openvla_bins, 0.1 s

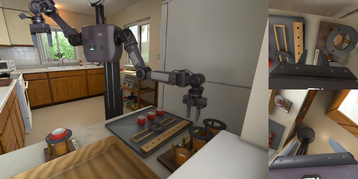R -578 -283 830, 1 96 26, -96 -7 27, 110. L 323 153 723, 2 97 26, 63 19 -75, 38. Base. Camera 452, -1 -97 -26

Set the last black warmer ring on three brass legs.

128 128 128 128 128 128 255 124 128 131 128 143 132 88 128 128 128
